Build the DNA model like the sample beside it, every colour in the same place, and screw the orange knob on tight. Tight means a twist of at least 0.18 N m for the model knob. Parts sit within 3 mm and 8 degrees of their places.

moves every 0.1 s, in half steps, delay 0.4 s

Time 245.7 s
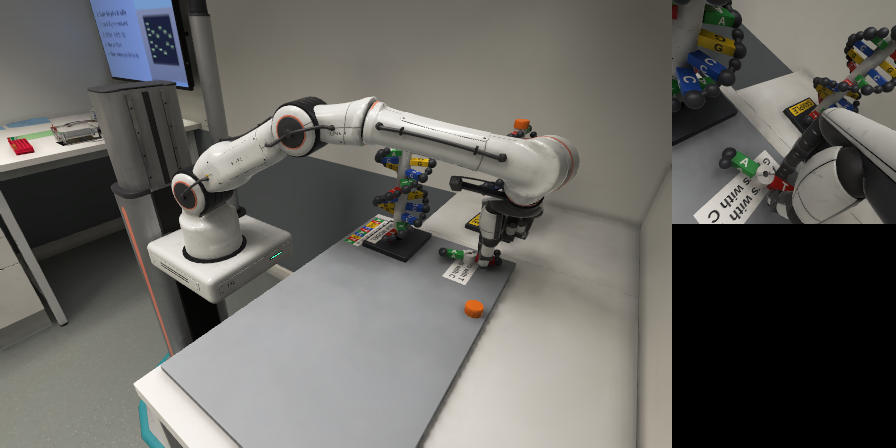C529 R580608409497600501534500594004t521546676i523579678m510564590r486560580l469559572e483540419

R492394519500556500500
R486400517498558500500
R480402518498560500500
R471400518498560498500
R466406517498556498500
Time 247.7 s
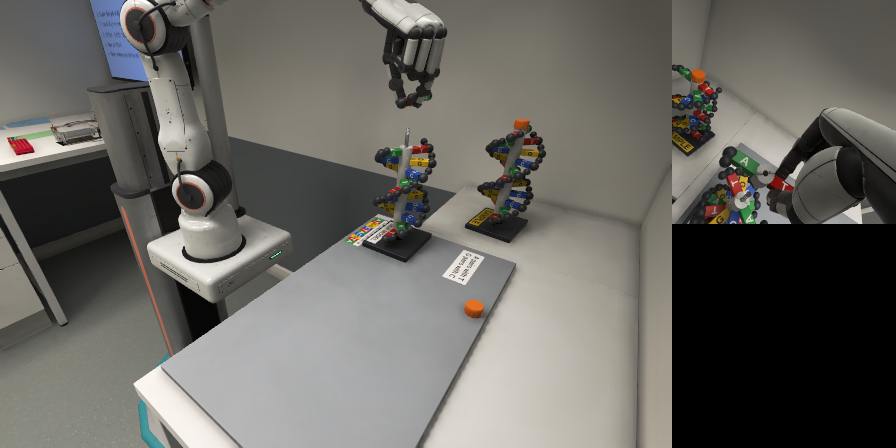C529 R534527427504600503581499441005t522546676i523580678m510564589r486561579l469560572e406497452

hold
hold
hold
R498500500
hold
hold
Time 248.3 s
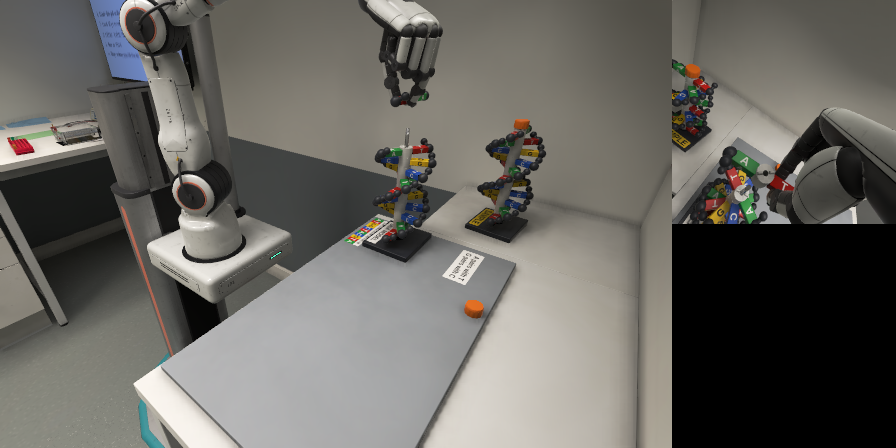C529 R533527427502600503579500439005t522546676i523580678m510564589r486561579l469560572e405497452

hold
R498526498498494498500
R499550496495488495500
R499550496
R497534497496498499500
R498524500
R498518502
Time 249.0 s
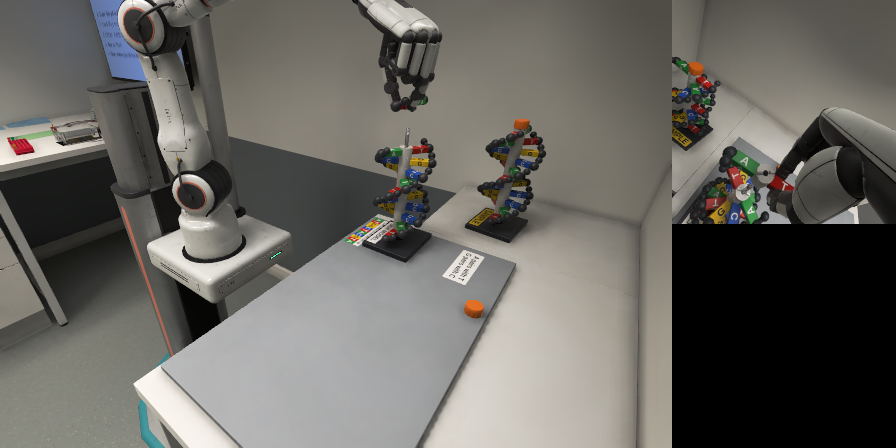C529 R533531427502600502581499442005t522546676i523580678m510564589r486561579l469560572e404497452

R498514500
R498512498
R498506498
hold
hold
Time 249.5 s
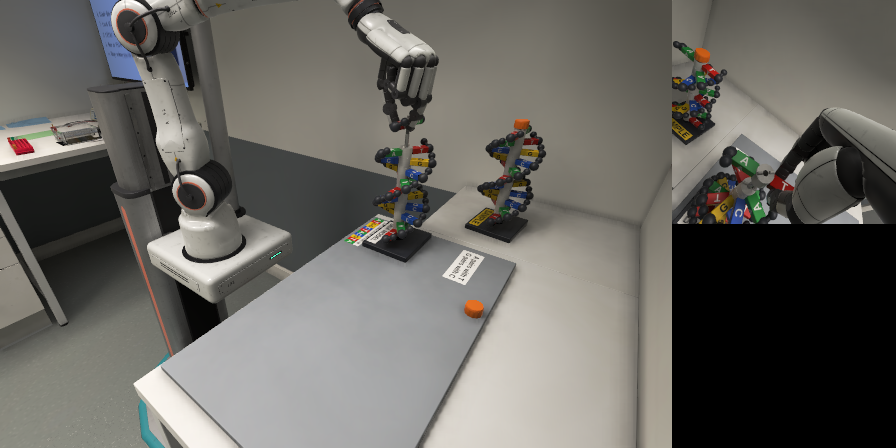C529 R533540427503600499583497444005t522546676i523580678m510564589r486561579l469560572e401498453

R498500500
R498502498500500502500
R498506498
R498512498
R496516499502500498500
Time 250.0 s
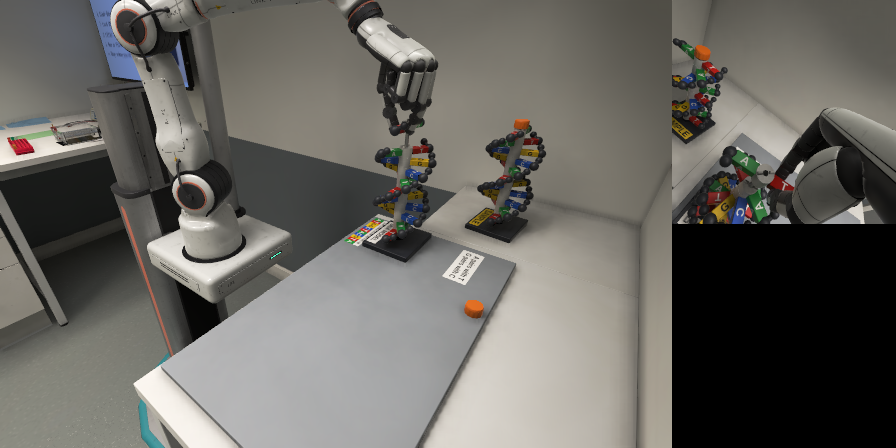C529 R533541427503600499583497444005t522546676i523580678m510564589r486561579l469560572e400498453

R497516497
R497520497505500497500
R497526497507500495500
R497522497505500495500
R498512498
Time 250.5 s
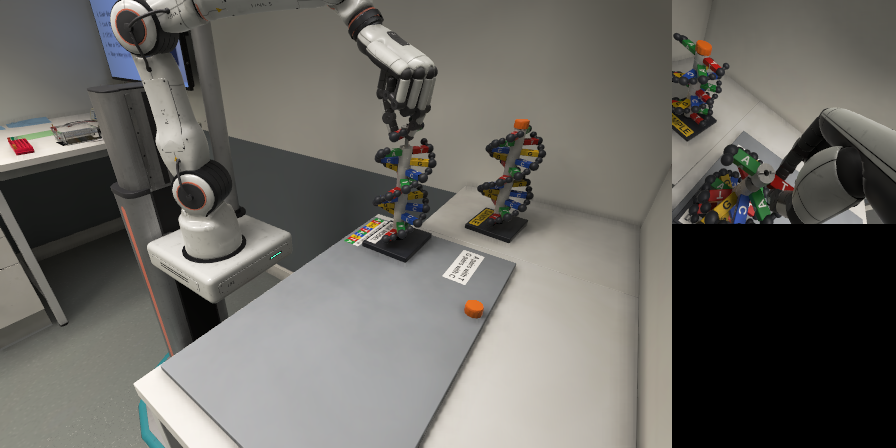C529 R533544427502600500583498444005t522546676i523580678m510564589r486561579l469560572e400498453

hold
hold
hold
hold
R498500498t503514496i502487496
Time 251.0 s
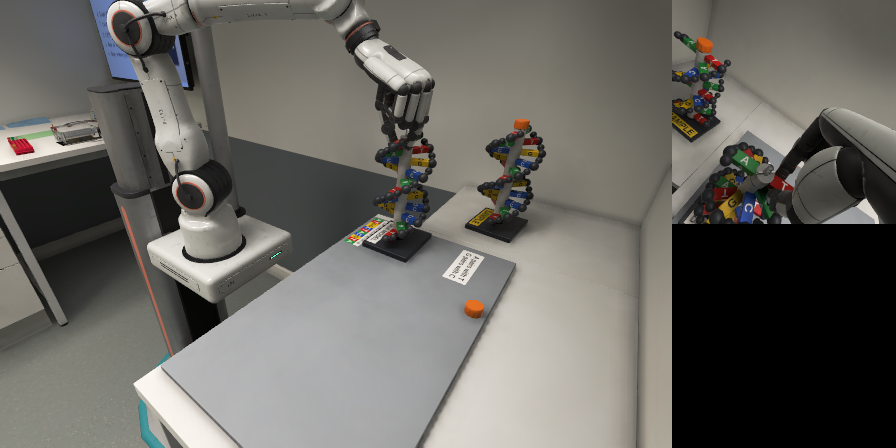C529 R533549426505600504583498444005t522546676i523580678m510564589r486561579l469560572e398498454

Rt501505499i501496499
Rt500499500i500501500
R498496500t500499500
R498488500t500498500i499501500
R498478500t500498500i499502500
R498464498t500495500i499507500m500499502r500499502l500499502
R498452498t500490500i499515500m500500503
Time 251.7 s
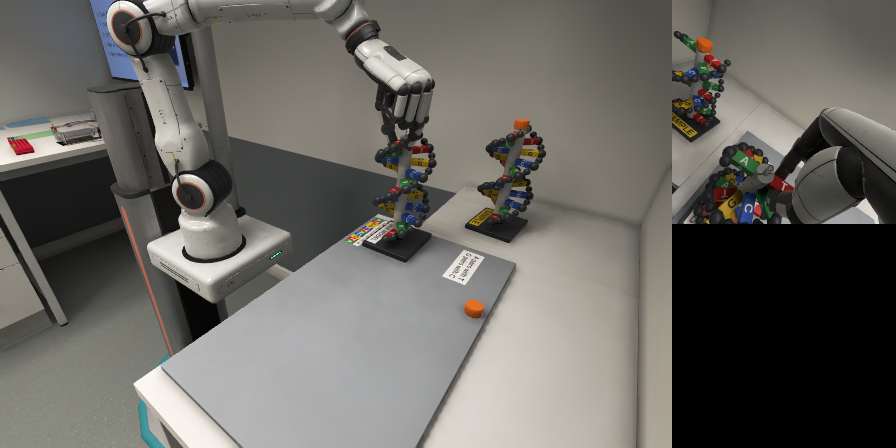C529 R533549426505600503583498444006t522545677i523581679m510564589r486561579l469560572e398498454

R498450500t500487500i499517500m499498509r500498508l501497507
R498458500t499492500i499512499m499499506r500498506l501498504
R498476500t500498500m499499509l501498507
Rm500500508r500498505l501499506
hold
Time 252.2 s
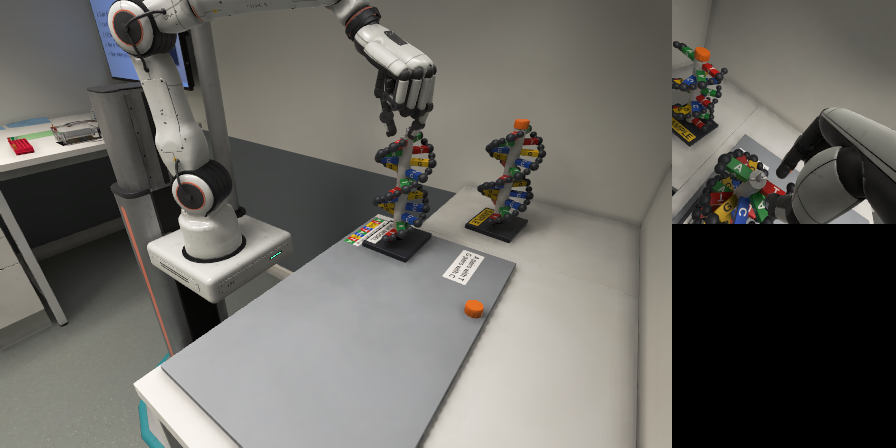C529 R533542426505600503583497444017t522538677i522589679m510564591r486560581l468559573e399498454

Rt500501500r500500503
Rr500500502l500500501
Rt500495501i501506502m499500506
Rt499481503i502517503m498505530
Rt500468502i506531502m497534560r500500501
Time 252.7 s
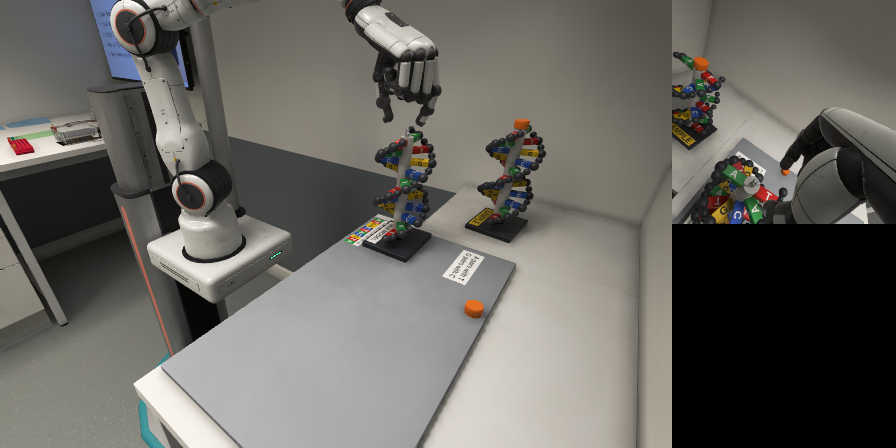C529 R533536426505600503583498444029t521531677i521602678m509562604r486556591l470555583e400498453

Rt501466498i508533498m499567560r500501501
Rt501473495m502577535r500501501
Ri506514497m503543512
Rm502522500
hold
Rm500506499
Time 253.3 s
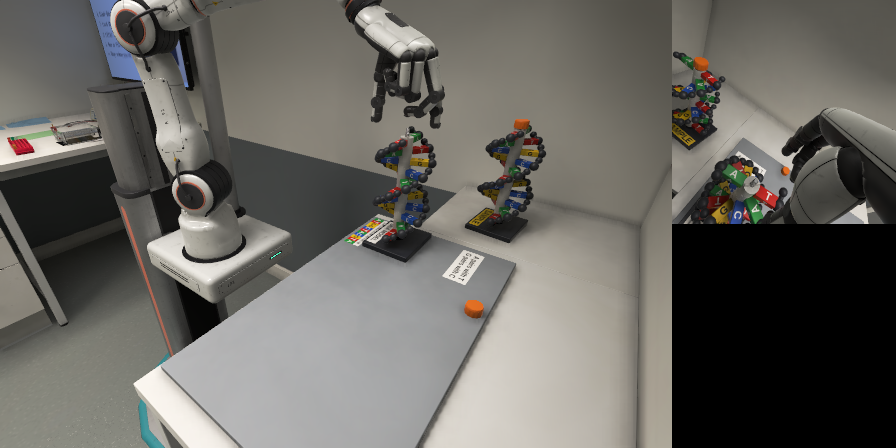C529 R533536426505600503583498444096t521499679i528635680m506598668r486556593l469555584e400498453

hold
hold
hold
hold
hold
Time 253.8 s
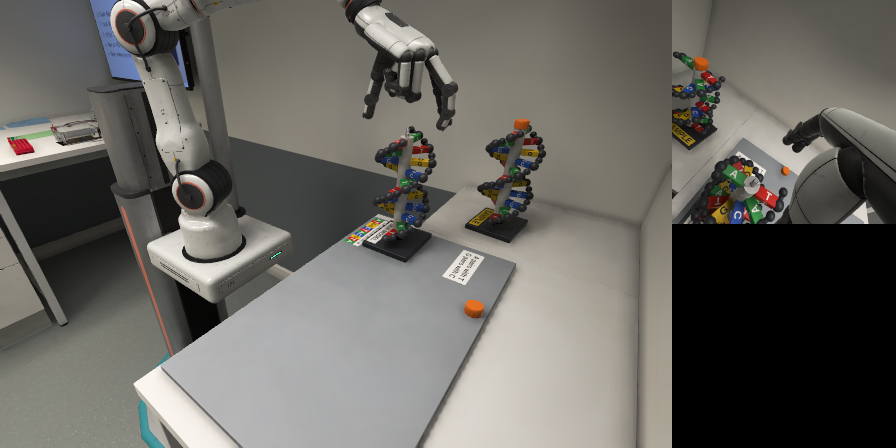C529 R533536426505600503583498444136t522484675i533649677m509650678r486557594l469555584e400498453

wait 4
R501498496t500503501i500498501m500499500
R509492477500498500500t500512502i500491501m500493500
R520480457500496502500t500517502i500486501m500488500
R522446445500494502500t500514501i500489500m500488500
R523418442498494502500t499510500i500490500m500488500
R530440429496492501500t499510500i500489500m500488500
R539490414498492502500t500511500i500490500m500488500
R541544415500494500500t500510500i500490500m500488500
R535580426498494500500t500508500i500489500m500488500
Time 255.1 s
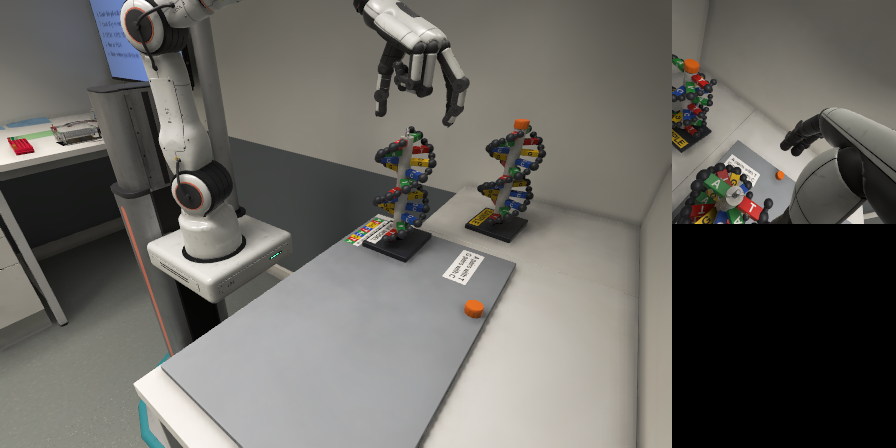C529 R536531419504600503584499446114t522501677i533635678m509638678r486557594l469555584e407497453

R530600439498494500500t500508500i500489500m500488500
R528606445498496500500t500508500i500489500m500488500
R526610448498498498500t500509500i500490500m500489500
R525612452498498498500t500509500i500494500m500495500
R522612456498498500500t500501499l501500500
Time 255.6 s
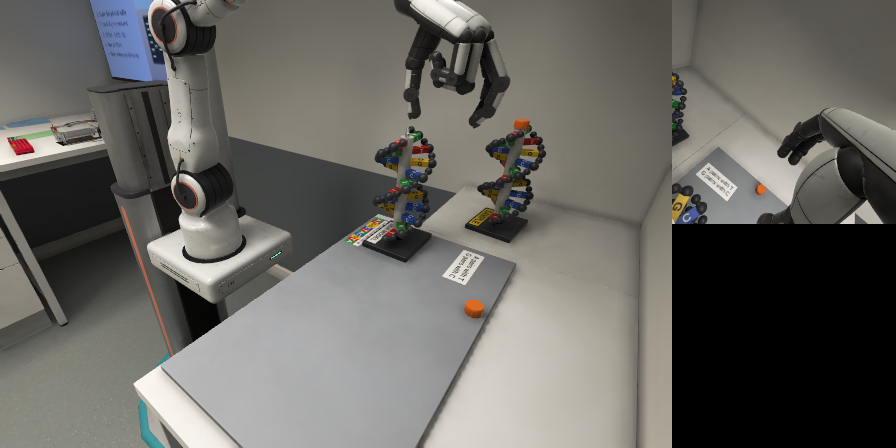C529 R546532398501600502588500452080t521516677i533617678m509618678r486557594l469555584e422497447

R522612458498496500500t501506499i500495499m500495499r500500498l501500498
R523612460t500500499i500498500m500499500r499500500l501500500
R523616462498498498500t500506499i500497499m500498499r500500499l500500499
R520616463498498498500t500500501i500502500m500502500r500500501l500500501
R520612465496498499500r500500501
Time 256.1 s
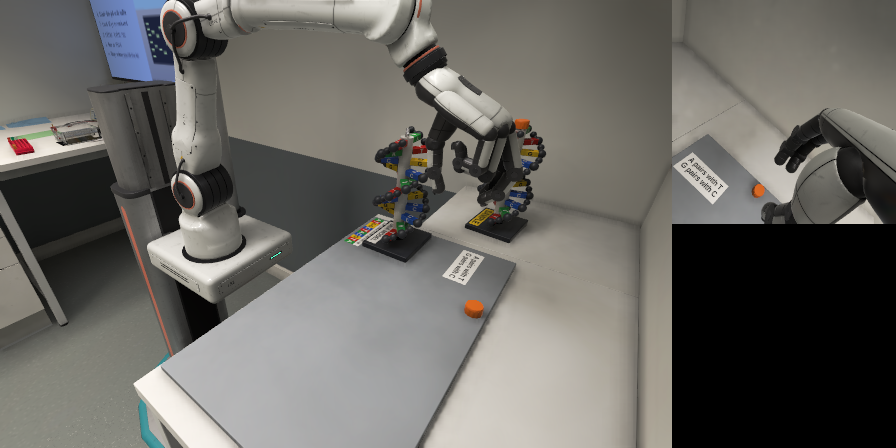C529 R553561383500600502590501456055t521528677i533604678m509604678r486557594l470555584e430499442

R516590475
R512560484
R505526495498500498500
hold
R497500503
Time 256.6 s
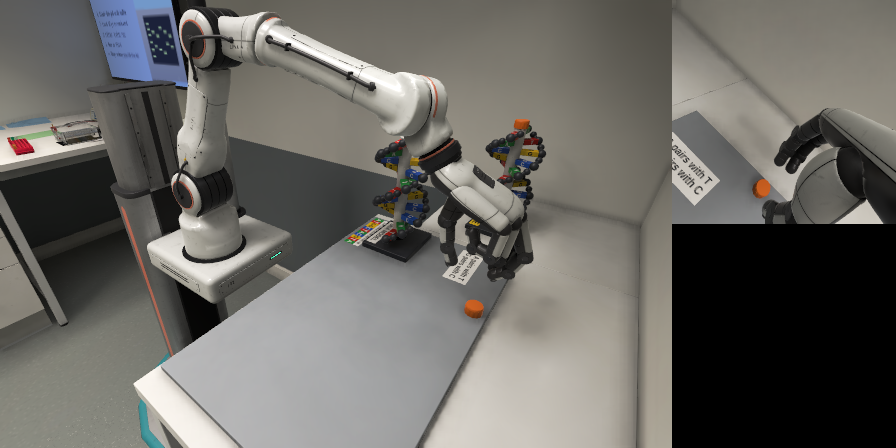C529 R560592372500600501591501459051t521531677i533602678m509603677r486557593l470555584e442504434

R498500502
hold
hold
R500516500t500507499i500496500m500496500
R504534501
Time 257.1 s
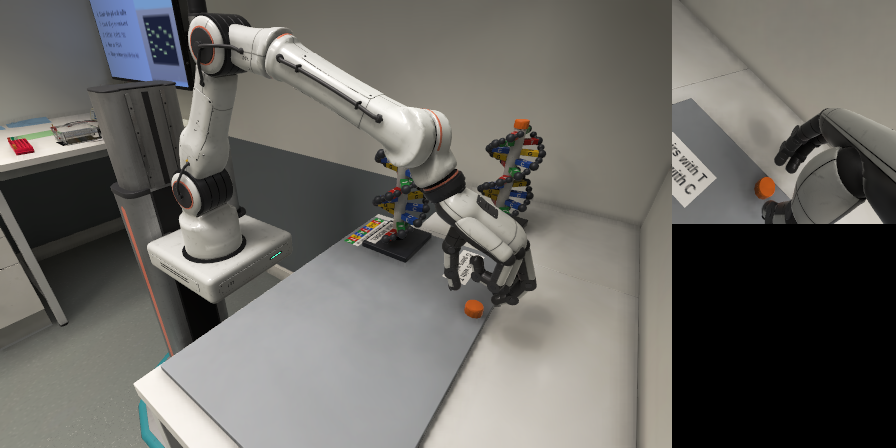C529 R562600370500600500591500459052t522530677i533603678m509603677r486557594l470555584e445505431

R502542500i500496500m500496500
R500534502t500503500i500496500m500496500
R498524502i500496500m500496500
R498514502t500503500i500496500m500496500
R496506499t500503500i500496500m500496500
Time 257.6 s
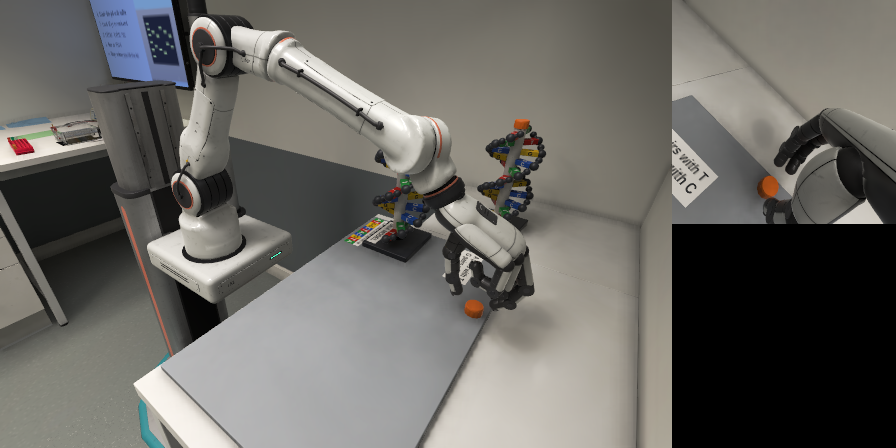C529 R562604370500600500591500459043t522535676i533600678m509600677r486557594l470555584e447506430

Rt500503500i500496500m500496500
R498498500t499503500i500495500m500496500
Rt499504500i500496500m500496500
Ri500495500m500496500
Rt500499500i501500500m500496500
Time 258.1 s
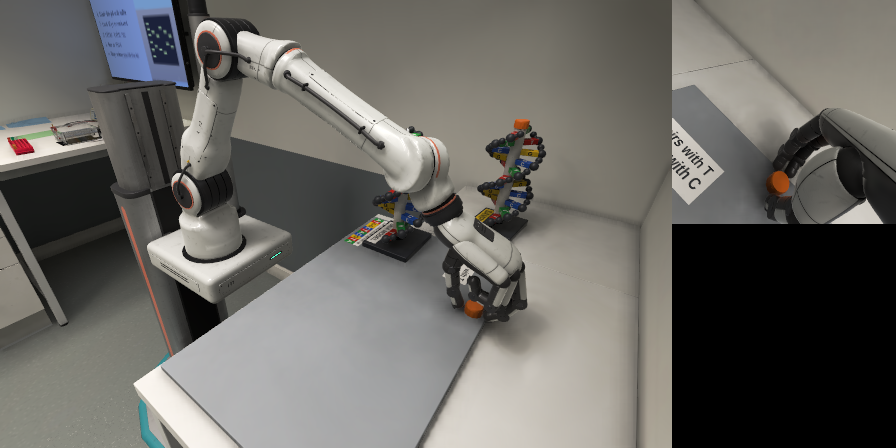C529 R563610370500600500591500459033t522539676i533594678m509594677r486557594l470555584e449507430

Rt500503499i500498499m500499499
Rt501511498i499496499m500498499r500501497l501500498
Rt502517496i499493498m500495498r500500496l501501496
Ri499493498r500500496
Rt501515496i499491498m500493498r500500496l501501496
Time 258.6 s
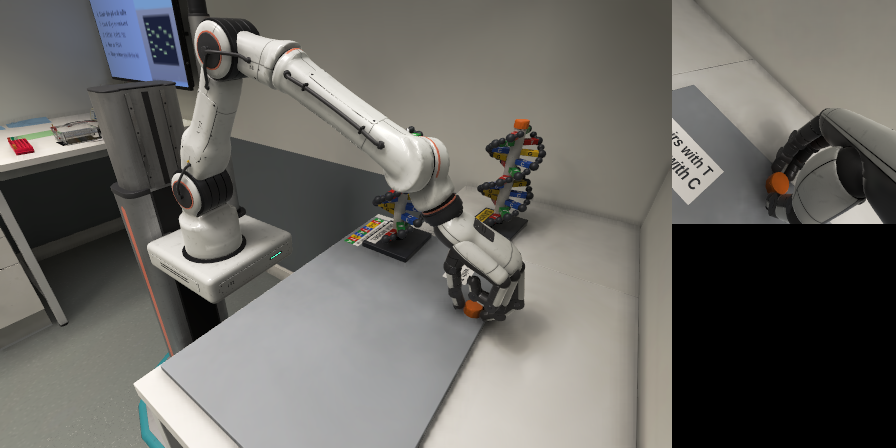C529 R563610370500600500591500459026t521541677i534589678m509588678r486557594l470555584e449507430

Rr500500496l501501497
Rt502515496m499492497r500501496l500501497
Rt502516496i498491497r500501496l500501497
Rr500501496l500501497
R498494500t502517495r500501496l500501497
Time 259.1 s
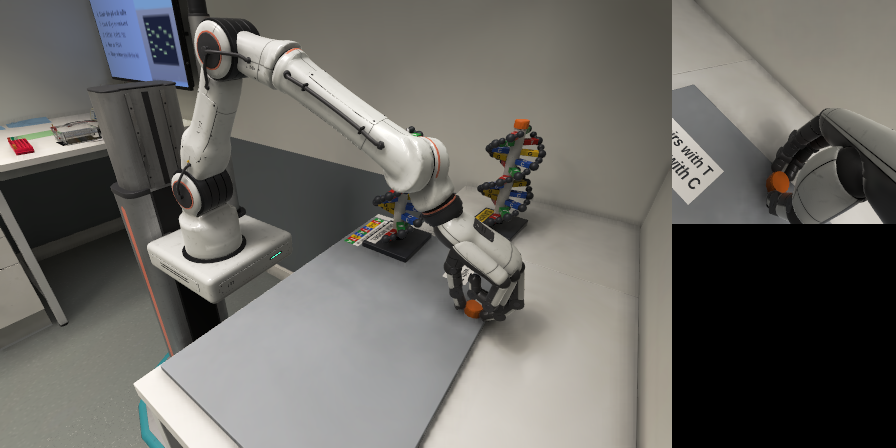C529 R563610370500600500591500459023t521544676i534589678m509588678r486557589l470557580e449507429

R498486500l500501497
R498468500r499502498
R498448502
R503424513500488500500
R512402531500468500500r500502499
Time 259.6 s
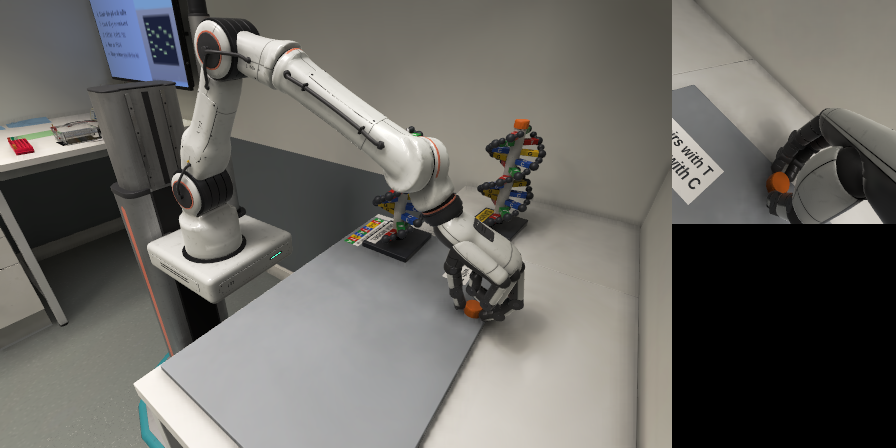C529 R563610370500600500591500459023t521544676i534588678m508588677r486558582l469558574e449507430

R514390546500454500500
R513390554502448500500
R508396557502444500500
R504404558502444500500
R499410559504444499500
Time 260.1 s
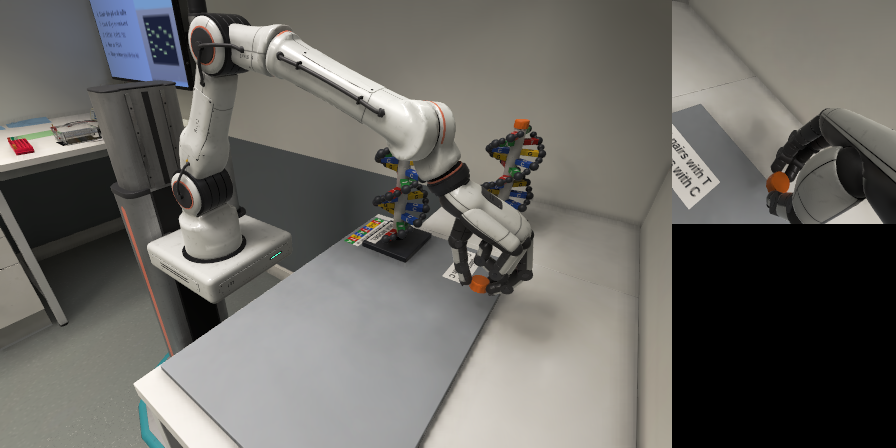C529 R564594373500600500595500469023t521544676i534588678m508588677r486560580l469559573e445505432

R493416558504444501500
R488424557504444501500
R483426558504444501500
R477432558504444501500
R470436561504444501500
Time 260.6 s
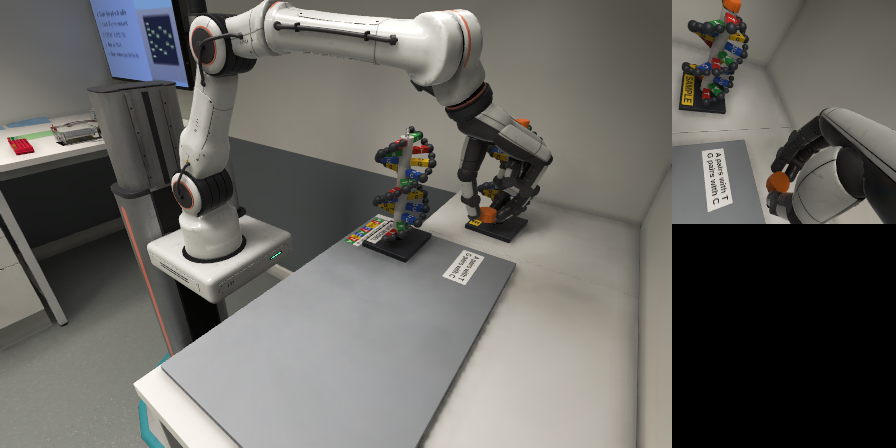C529 R566567389500600499598500519023t521544676i534588678m508588677r486561580l469559572e446506431

R464442562503444503500
R455444564502444502500
R447448566502444502500
R438448568503444503500
R430452569503446505500
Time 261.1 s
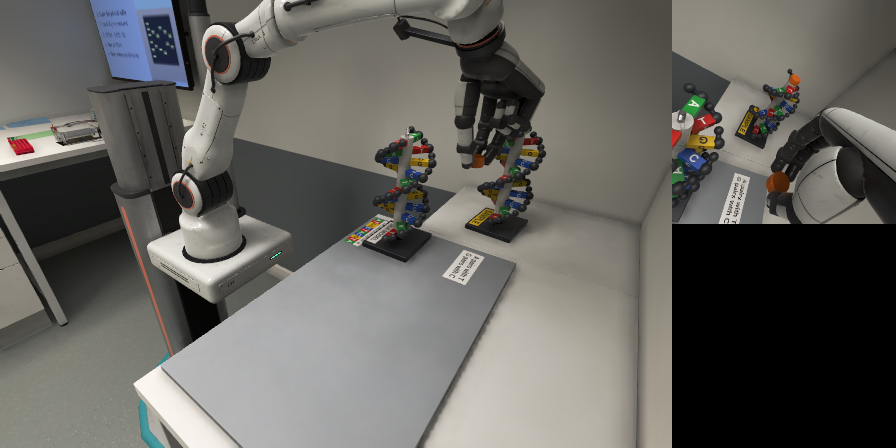C529 R562548404501600499576500565023t521544676i534588678m508588677r486561580l469559572e452509429

R423454571501448504500
R429458560501456504500
R447470544503470505500
R472488525503484505500
R487498512
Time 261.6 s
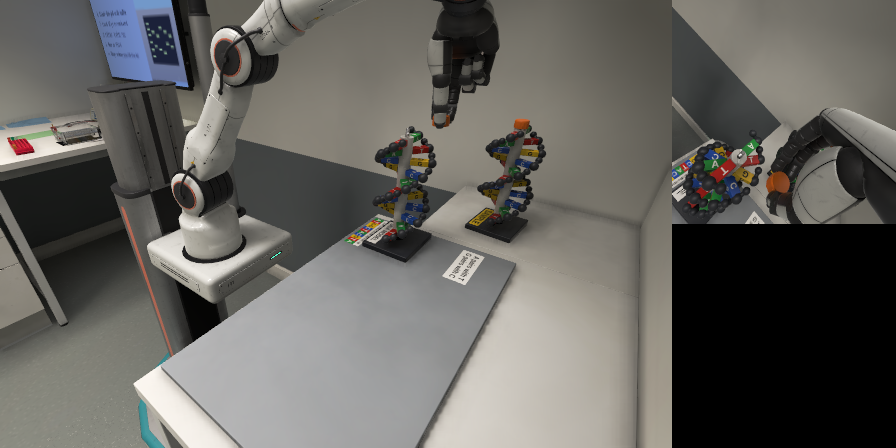C529 R548534422502600499533500594023t521544676i534588678m508588677r486561580l469559572e455510431

hold
hold
R496500499502500502500
hold
R496506499
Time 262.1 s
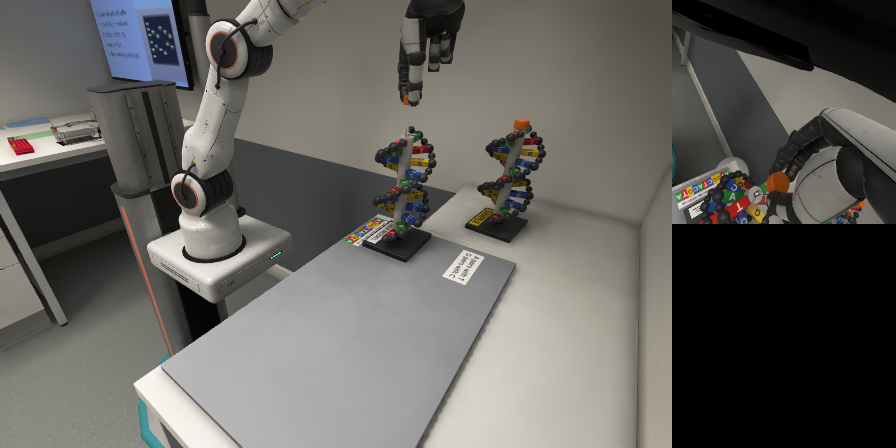C529 R537527433501600500509500600023t521544676i534588678m508588677r486561580l469559572e452507435

R496528499
R495548497
R495548497
R497532497500500500500
R496520499
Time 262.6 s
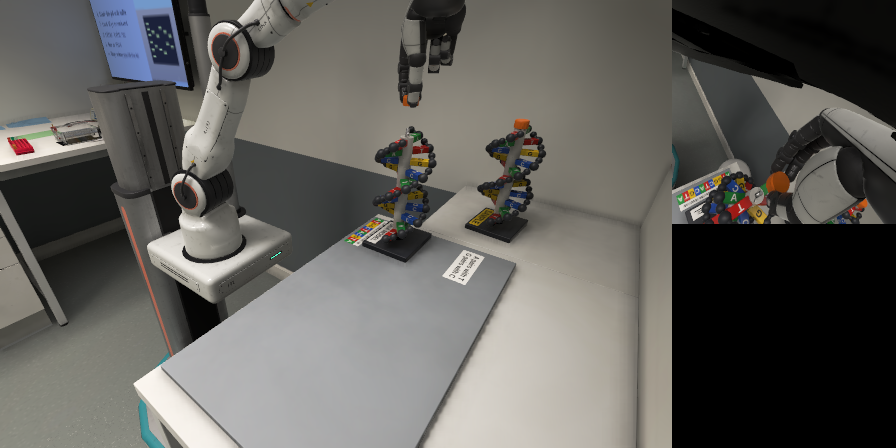C529 R537528433500600500509500600023t521544676i534588678m508588677r486561580l469559572e453508435

R496514499
R496512499
R498510500
hold
hold
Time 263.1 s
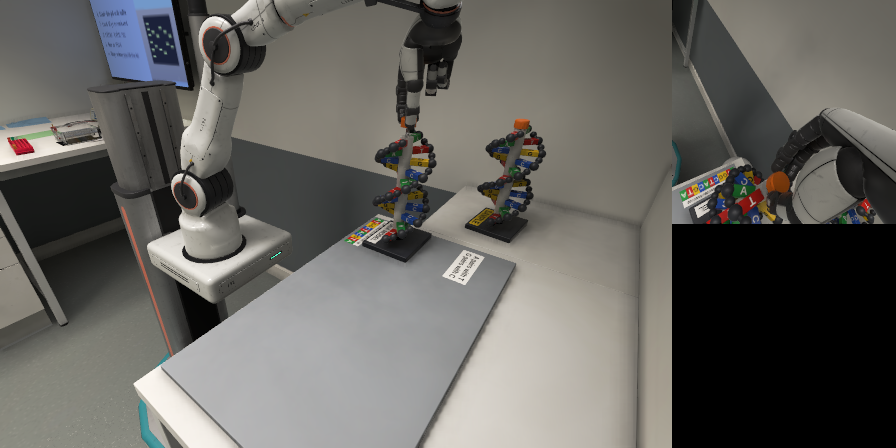C529 R536539432499600500509500600023t521544676i534588678m508588677r486561580l469559572e448505437

Rt503516496i498490497
hold
R496500499
R496502499
R496504499
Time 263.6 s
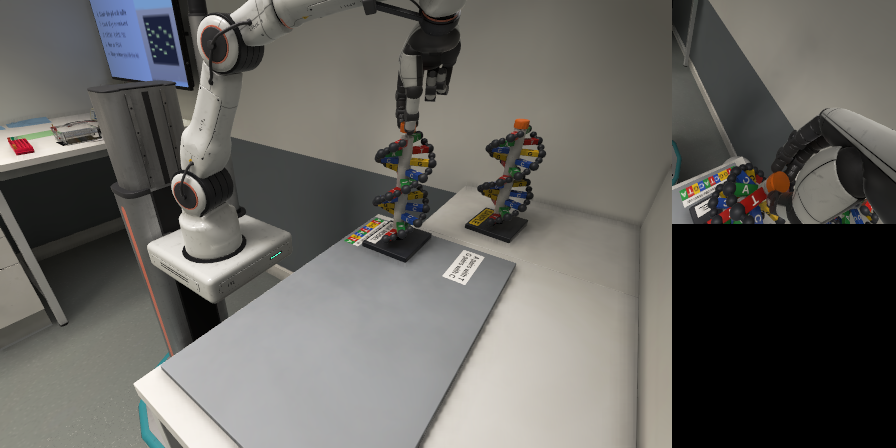C529 R536541432499600500509500600023t521544676i534588678m508588677r486561580l469559572e448505437

R497504497
R497502497500504500500
R497502497498518500500
R497502497498534500500
R495502497500554500500
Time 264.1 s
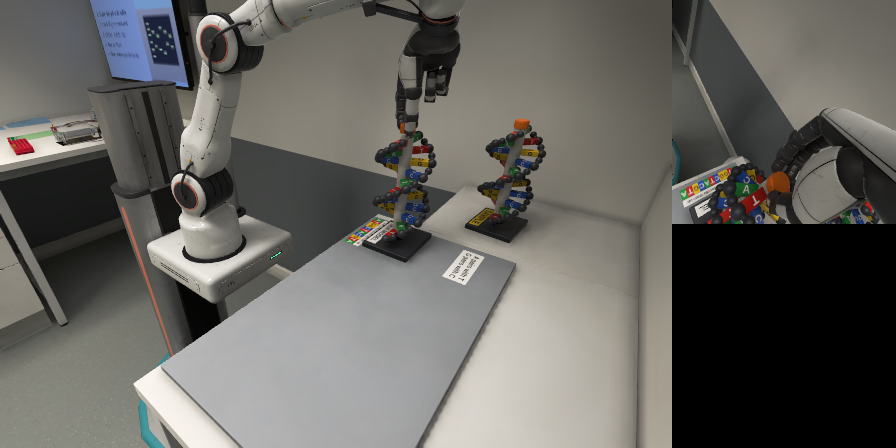C529 R536542432499600500509500600023t521544676i534588678m508588678r486561580l469559572e447505437

R495502497500568498500
R494502499498576498500
R494502499498578498500
R496502499498576498500
R496502499498576498500
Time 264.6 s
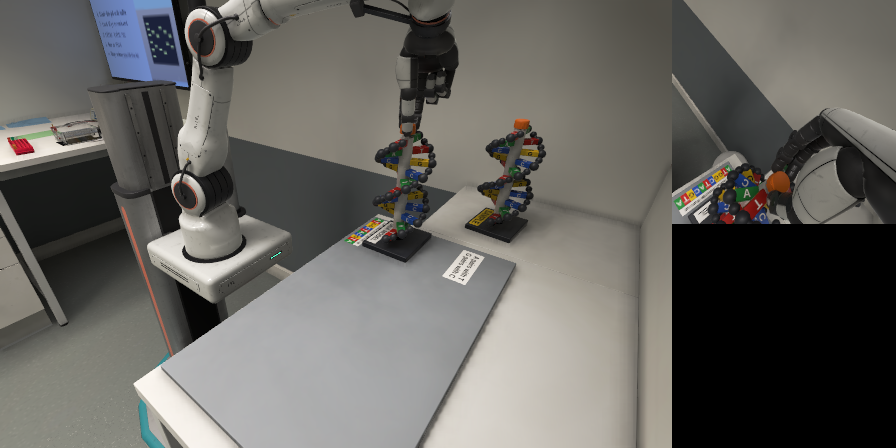C529 R536542432498600500533500594023t521544676i534588678m508588677r486561580l469559572e440502440

R496502499497572497500
R496502499497568497500
R496502499498566498500
R496504499498564500500
R496504499496562499500
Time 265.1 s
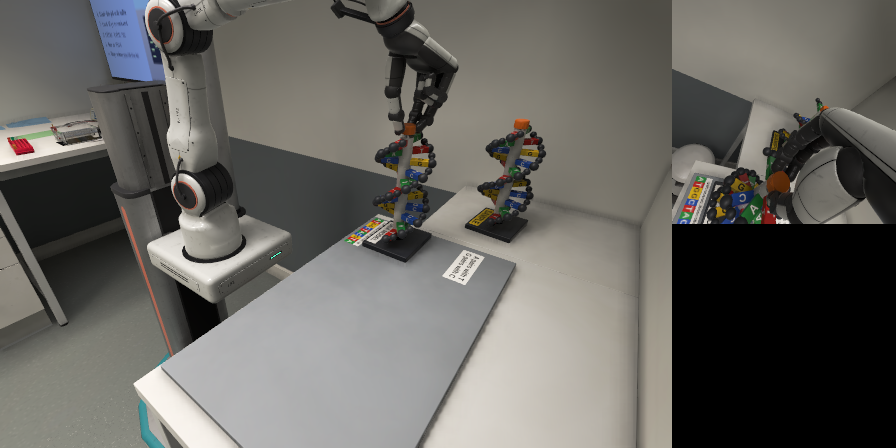C529 R536542433498600501586501550023t521544676i533588678m508588677r486561580l469559572e418497449

R496504499496562499500
R496504499498564502500
R496504499498566502500
R498504500498570502500
R498504500498576502500t501516496i498489497
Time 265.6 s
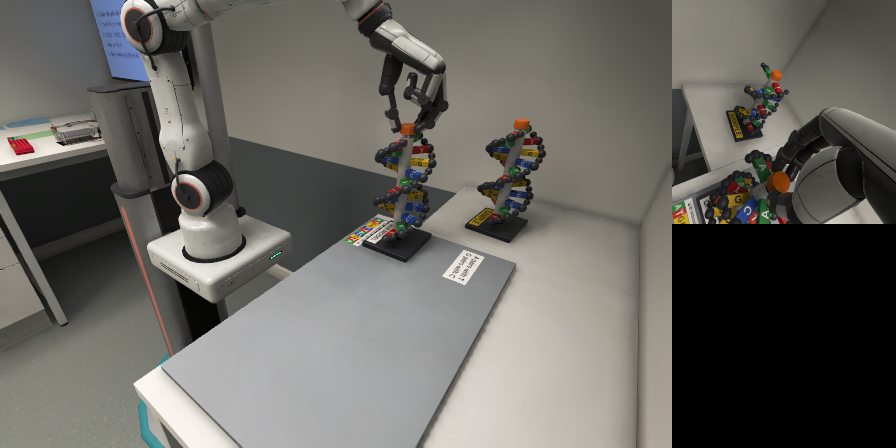C529 R536542433500600501600500490023t521544676i534588678m508588677r486561580l469559572e404497454

R498504500498578502500
R498504500500580502500
R498504498499578504500
R498504498499578506500
R498504498499580504500
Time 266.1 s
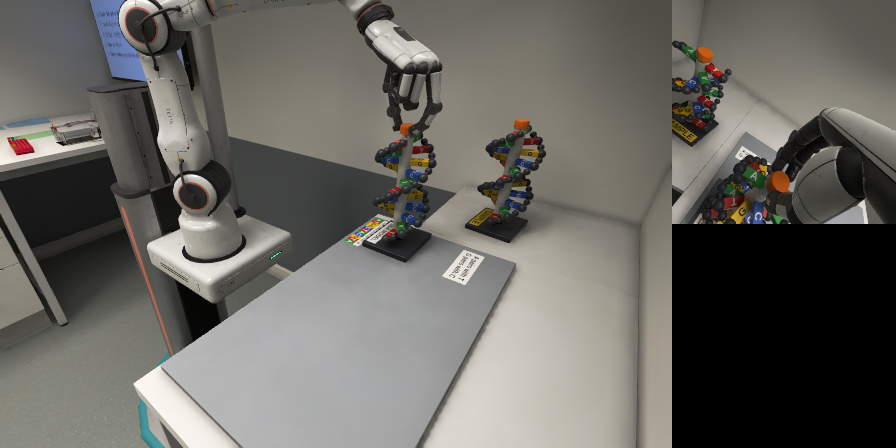C529 R536542433501600501574500432023t521544676i534589678m508588677r486561580l469559572e406497451

R498504498499578504500
R498504498499566504500
R498504498499548504500
R498504500501528504500
hold
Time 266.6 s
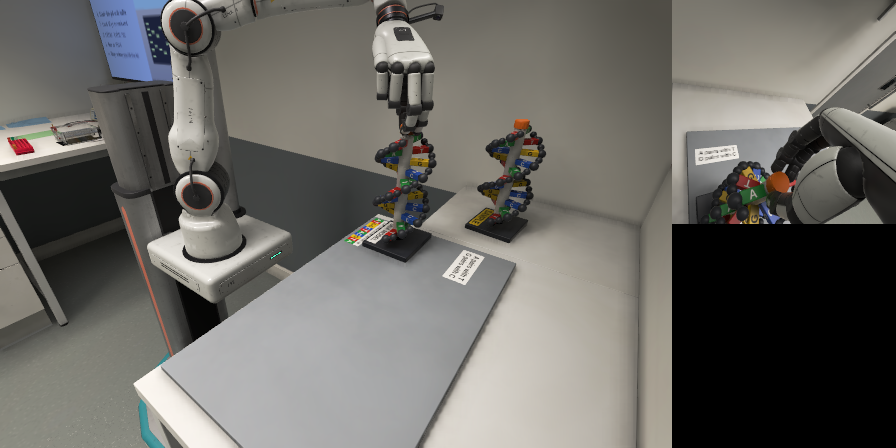C529 R536542433502600500508500400023t521543677i533587678m508587677r486561580l469559572e427498453

hold
Rt503516496i499492498m500495498
R496502501500498500500t501507498i499496499m500498499
R496502501500482500500t500499500i499500500m500501500
R496502499500462500500t500499500i500501500
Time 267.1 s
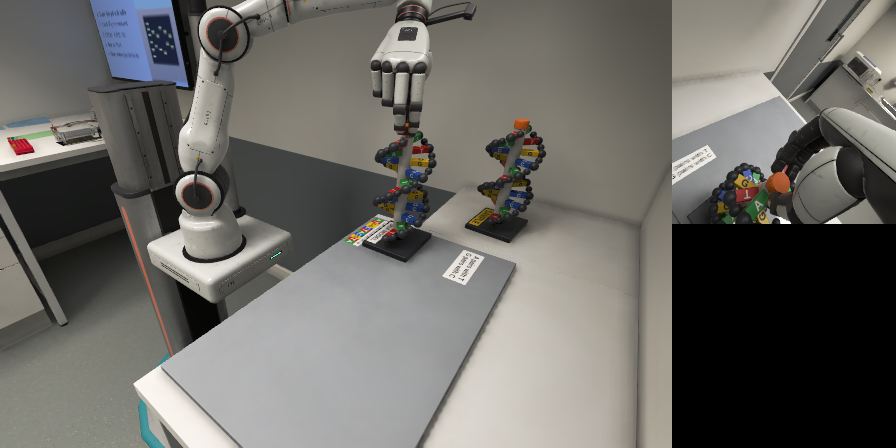C529 R537542433501600500470500405022t520543677i533587678m508587677r486561580l469559572e441501455

R496500499500442500500t500499500i500501500m500502500
R496500501500428500500t500499500i500502500m500502500
R496498501500424498500t500497500i500504500m500504500
R496496501501422496500t500496500i500505500m500505501r500497504l501498505
R496496499503420497500t501498500r500498504l500498504
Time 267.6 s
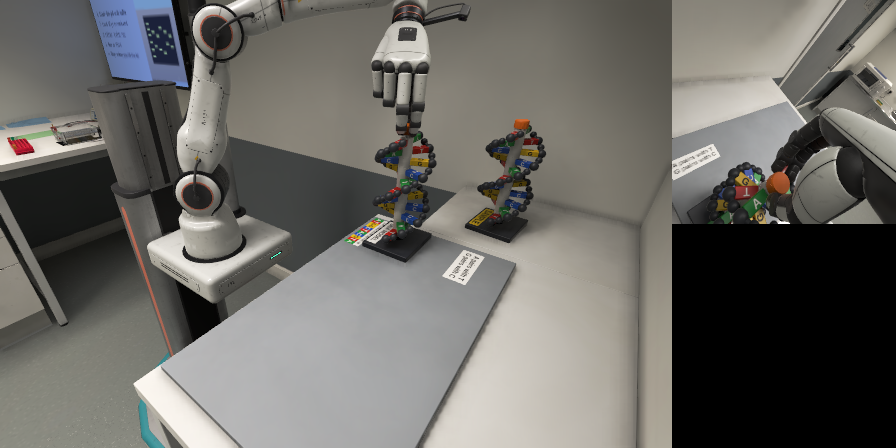C529 R537542433500600500484500401026t520541677i533589678m508588677r486561580l469559572e436500454

R496496499503420497500r500497509l501498508
R497496497501422494500m501501500r500499506
R497496497501422494500r500500505l500500504
R496496499501428496500r500500503l500500502
R498496498503432497500r500500503l500500502
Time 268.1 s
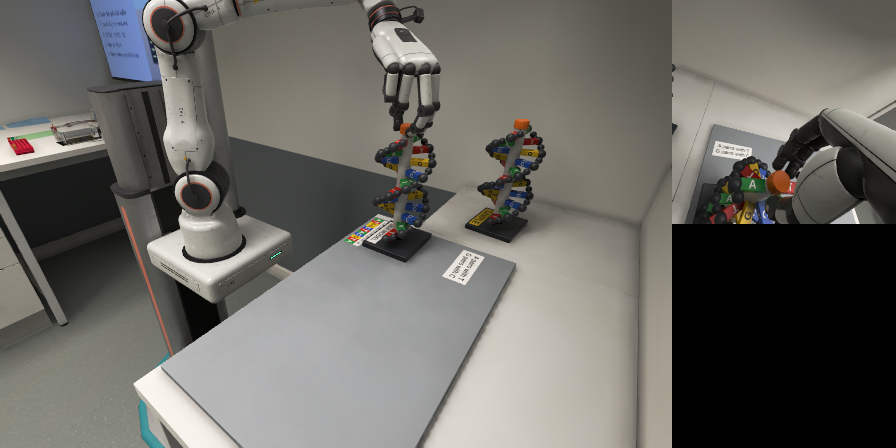C529 R536543433498600500553501415035t520537677i533594678m508594678r486559583l469557576e414497451

R498496498503436497500r500500503
R498494498503438497500r500499502l501499502
R498496498503440497500
R498498498503438497500
R498498498502436498500
